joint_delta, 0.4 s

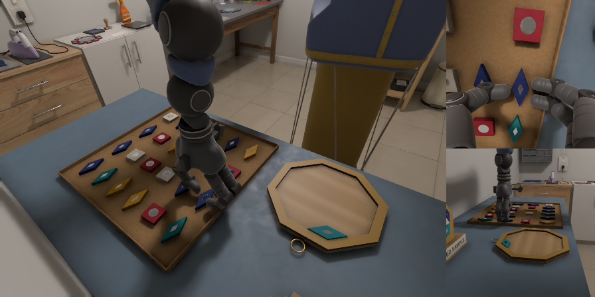R joints 106 35 -124 96 -64 10 67, 813 -247 19, 0 0 -100, 13 99 0, 32, tips 0 -28 159, 15 26 160, -15 27 160. Torso joints 640. Camera 1103 -26 461, -67 -38 -64, -46 89 -5

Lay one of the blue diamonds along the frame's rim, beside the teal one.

R496500499498503498495500t500500500i500500500m500500500
